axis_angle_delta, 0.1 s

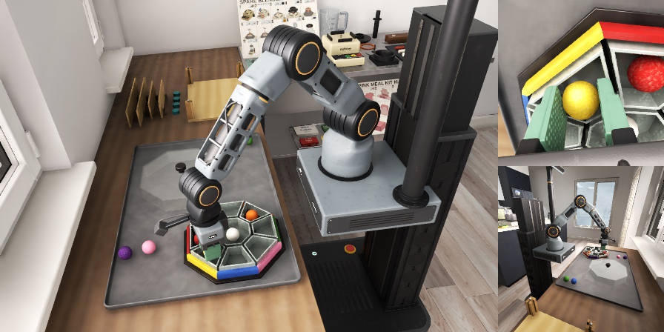R 469 238 54, 0 0 -100, 28 -96 0, 32. Base. Camera 419 869 753, -7 -80 -59, -99 12 -5

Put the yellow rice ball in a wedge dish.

position: 0.0 0.0 0.0; gripper: 4.1
base: 0.0 0.0 0.0
